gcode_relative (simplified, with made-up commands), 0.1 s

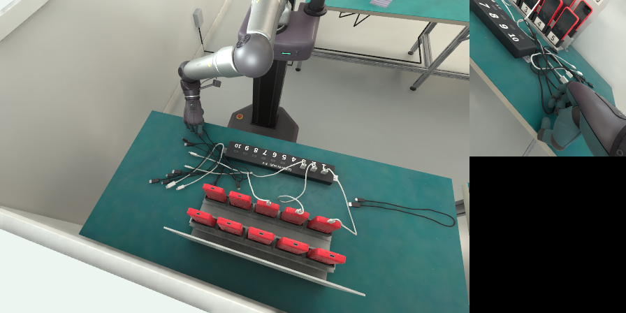R 423 -188 -3, 8 4 -100, 95 29 9, 11, tips 18 29 106, 17 65 107, 6 43 74, -10 41 66, -21 39 59. Base. Camera 865 135 754, -42 -18 -89, -29 96 -6

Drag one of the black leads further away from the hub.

G91 G1 X0.0 Y0.0 Z0.0 A0.0 B0.0 C0.0 S4.4
M100 (thumb) 0.0 2.7 -0.3
M100 (index) 0.5 -1.9 0.1
